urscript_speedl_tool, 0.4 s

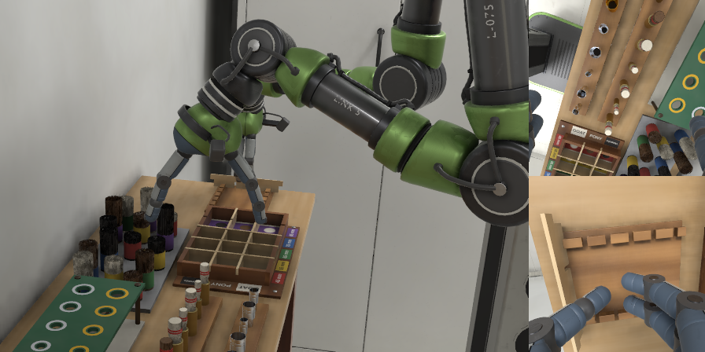R -8 614 1622, -1 99 -10, -15 -10 -98, 10, tips 0 -14 145, 12 13 146, -12 13 147. L -57 453 1043, 0 100 0, -99 0 -13, 126, tips 0 75 145, 12 -74 147, -12 -74 147. Base. Camera 675, 2 36 93, 100 -5 0

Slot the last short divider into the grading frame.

speedl(in_tool([-0.011, -0.081, -0.010, 0.02, 0.00, 0.00]), a=5) # right
rq_move(235) # right
set_thumb([0.000, 0.000, 0.000]) # right
set_index([0.000, 0.000, 0.000]) # right
set_middle([0.000, 0.000, 0.000]) # right
speedl(in_tool([-0.001, 0.000, 0.000, 0.00, 0.00, 0.00]), a=5) # left
rq_move(0) # left
set_thumb([0.000, 0.000, 0.000]) # left
set_index([0.000, 0.000, 0.000]) # left
set_middle([0.000, 0.000, 0.000]) # left
set_base([0.000, 0.000, 0.000])
